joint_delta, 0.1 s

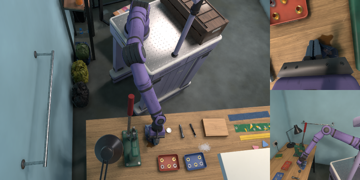R joints -49 69 30 86 -114 24 -82, 537 658 823, 28 50 -82, 88 -48 0, 2. Camera 913 769 2144, -31 -33 -89, -84 53 10

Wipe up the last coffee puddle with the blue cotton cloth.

R521501485489503471481503
